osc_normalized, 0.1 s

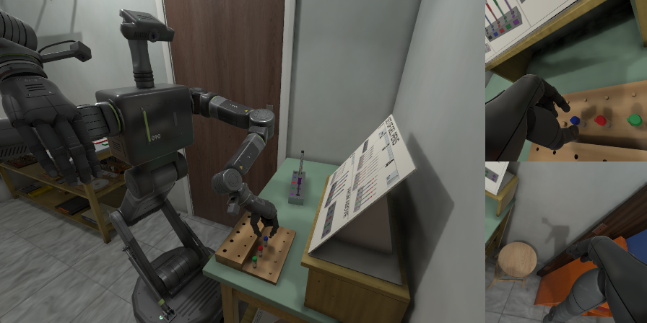R 370 -363 436, 0 0 -100, 100 0 0, 96, tips 15 -12 123, 21 106 124, 4 106 125, -13 107 122, -28 104 102. L 503 25 69, 5 5 -100, -78 -62 -7, 13, tips 15 -27 125, 15 -66 125, 6 -43 74, -10 -40 66, -22 -39 60. Base. Camera 797 -464 589, -56 72 -42, 79 61 -2

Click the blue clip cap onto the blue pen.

[0.000, 0.000, 0.000, 0.000, 0.000, 0.000, -1.00, 0.000, 0.000, 0.000, 0.000, 0.000, 0.000, 0.000, 0.000, 0.000, 0.000, 0.000, 0.000, 0.000, 0.000, 0.000, 0.001, -0.001, -0.047, 0.000, 0.000, 0.000, 0.74, 0.000, 0.000, 0.000, 0.000, 0.000, 0.000, 0.000, 0.000, 0.000, 0.000, 0.000, 0.000, 0.000, 0.000, 0.000, 0.000, 0.000, 0.000]
